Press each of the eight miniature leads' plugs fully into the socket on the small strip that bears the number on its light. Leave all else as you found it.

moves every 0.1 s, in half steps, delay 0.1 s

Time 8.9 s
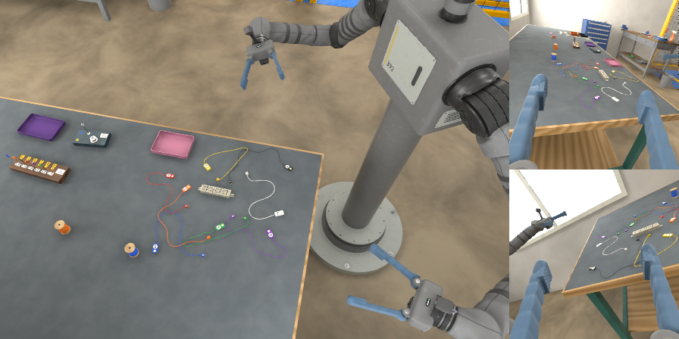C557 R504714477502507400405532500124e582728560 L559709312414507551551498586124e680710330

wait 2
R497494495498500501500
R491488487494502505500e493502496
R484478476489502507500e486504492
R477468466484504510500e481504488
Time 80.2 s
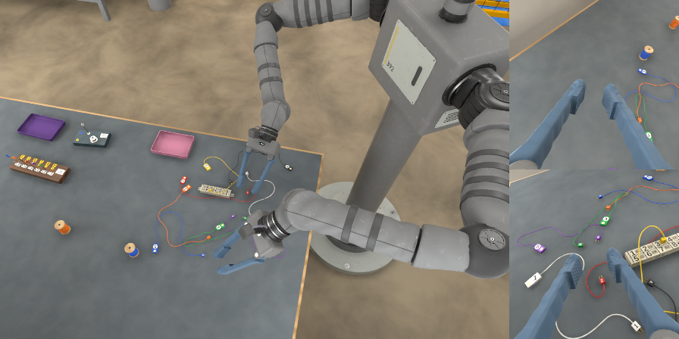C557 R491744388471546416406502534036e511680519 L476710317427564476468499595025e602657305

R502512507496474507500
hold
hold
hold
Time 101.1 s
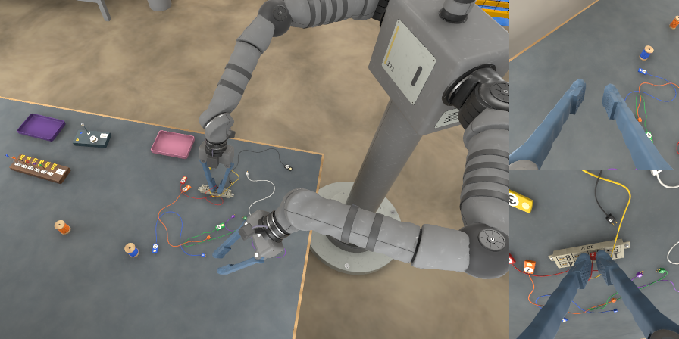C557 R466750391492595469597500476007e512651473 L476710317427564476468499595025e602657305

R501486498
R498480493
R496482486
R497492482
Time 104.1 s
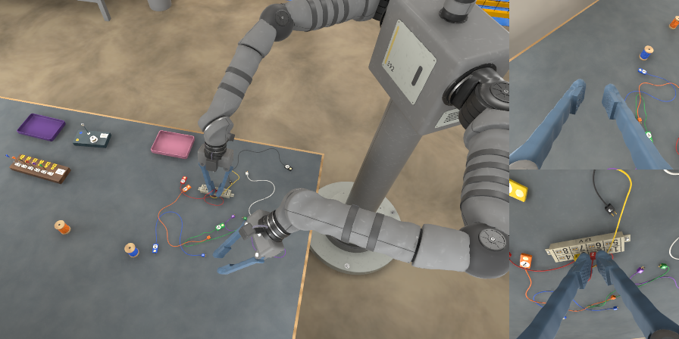C557 R466750388492595469597501476007e514652470 L477710317427564476468499595025e602657305

hold
hold
R498502499500500500500
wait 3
R500500500500500500500
hold
hold
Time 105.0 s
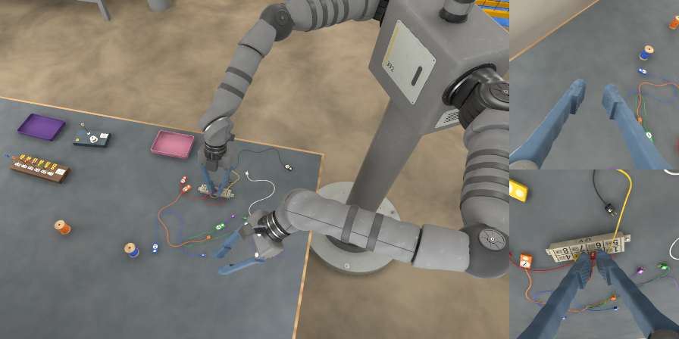C557 R466750388491595470597501475007e514652470 L476710317427564476468499595025e602657305

hold
R500500500500500500504
hold
hold
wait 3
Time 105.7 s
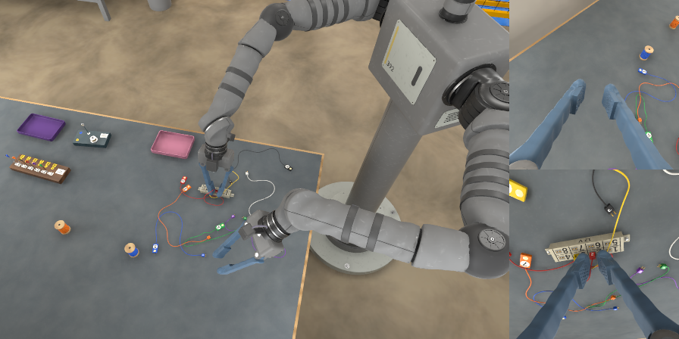C557 R466750388491595470597501475011e514652470 L476710317427564476468499595025e602657305

R498496499499500498500
R498492499
R498488499
R500490500
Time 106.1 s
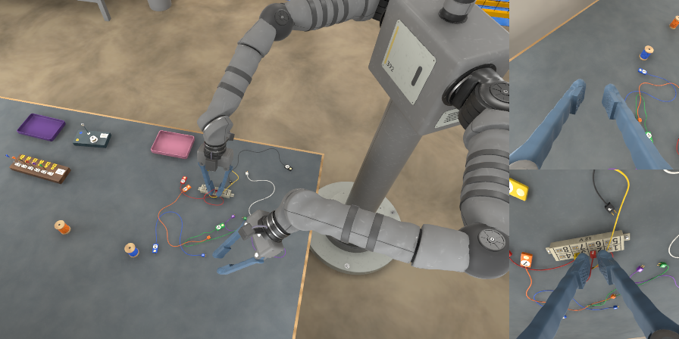C557 R465749388492595469597500475011e513652470 L476710317427564476468499595025e602657305

R500494500
hold
hold
hold
R504500501500500500496
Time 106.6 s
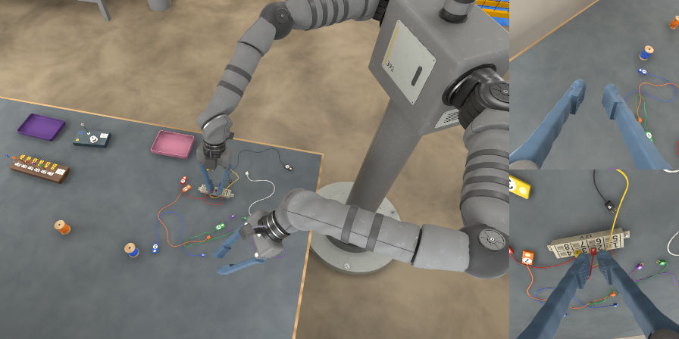C557 R465748388492595469597500475011e513651471 L476710317427564476468499595025e602657305

hold
R504498501
hold
R500502500
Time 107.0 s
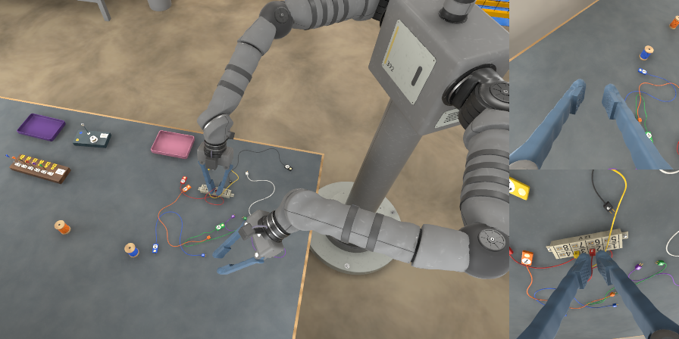C557 R466748388492595469597500475004e513650471 L476711317427564476468499595025e602657305

R500504500
R500508500
R502508499
R502512501
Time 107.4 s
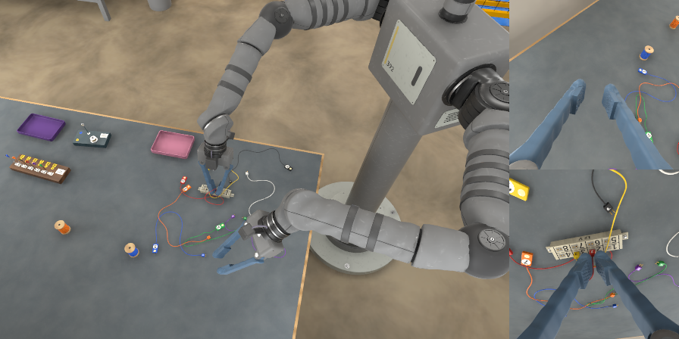C557 R466748388492595469597500475004e513651471 L476710317427564476468499595025e602657305

R502514501
R502518501
R502518501
hold
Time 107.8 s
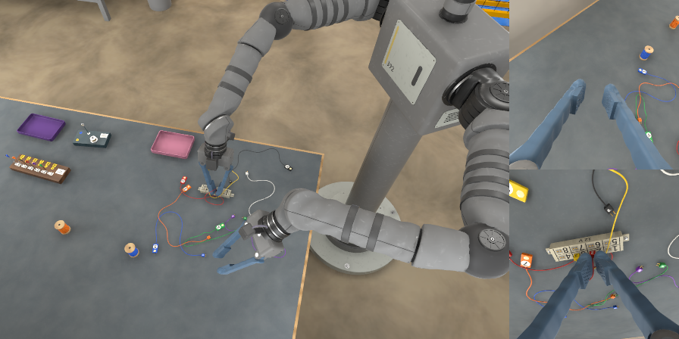C557 R466749388492595469597500475003e513652471 L476710317427564476468499595025e602657305

hold
hold
R502502499
R502492499
R502486499
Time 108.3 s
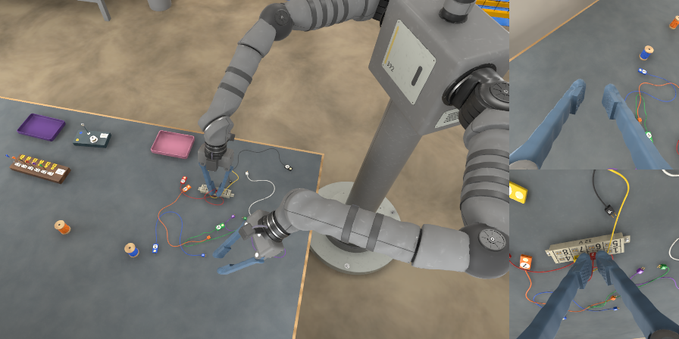C557 R466750388492595469597500475007e513652471 L476711317427564476468499595025e602657305

R501482498
R500484500
hold
R499498502
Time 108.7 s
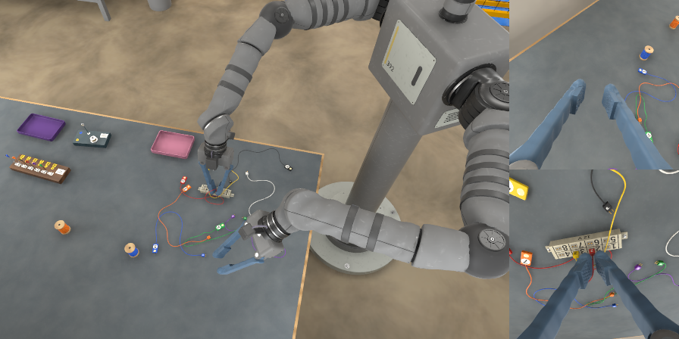C557 R466748388492595469597500475004e513650471 L476710317427564476468499595025e602657305

hold
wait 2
R500504500
R498506499
R500510500
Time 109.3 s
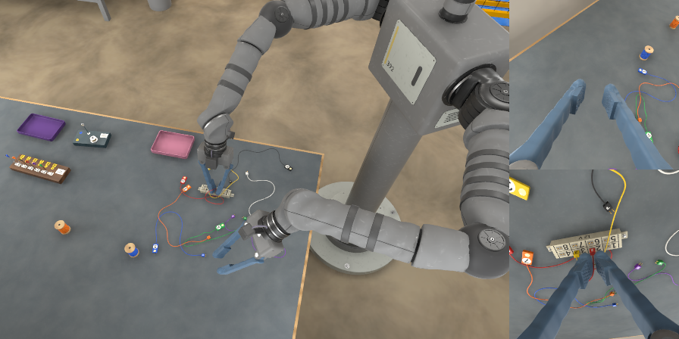C557 R466748388492595469597500475004e513651471 L476710317427564476468499595025e602657305

R500510500
R500512500
R500514500
R502516501
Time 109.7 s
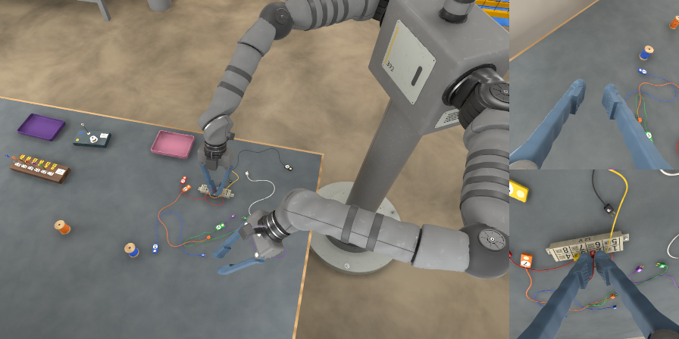C557 R466749388492595469597500475004e513652471 L476710317427564476468499595025e602657305

R502518501
hold
hold
hold
